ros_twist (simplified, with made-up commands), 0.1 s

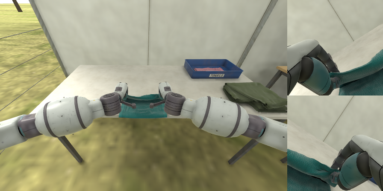R 826 -117 78, 53 -1 -85, 85 0 53, 0, tips 22 53 151, 29 75 155, 6 72 154. L 824 122 77, 53 0 -85, -85 0 -53, 2, tips 23 -52 150, 29 -75 154, 6 -73 153. Base. Head 0 39. Camera 235 0 555, 78 0 -63, 0 -100 0

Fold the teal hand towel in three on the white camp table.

right_twist: {linear: {x: -0.060, y: -0.004, z: -0.048}, angular: {x: 0.04, y: -0.21, z: 0.00}}
right_gripper: {position: 0.000}
right_thumb: {thumb_x: 0.000, thumb_y: 0.000, thumb_z: 0.000}
right_index: {index_x: 0.000, index_y: 0.000, index_z: 0.000}
right_middle: {middle_x: 0.000, middle_y: 0.000, middle_z: 0.000}
left_twist: {linear: {x: -0.055, y: 0.008, z: -0.040}, angular: {x: -0.01, y: -0.22, z: -0.01}}
left_gripper: {position: 0.000}
left_thumb: {thumb_x: 0.000, thumb_y: 0.000, thumb_z: 0.000}
left_index: {index_x: 0.000, index_y: 0.000, index_z: 0.000}
left_middle: {middle_x: 0.000, middle_y: 0.000, middle_z: 0.000}
cmd_vel: {linear: {x: 0.000, y: 0.000}, angular: {z: 0.00}}
head: {pan: 0.00, tilt: 0.00}
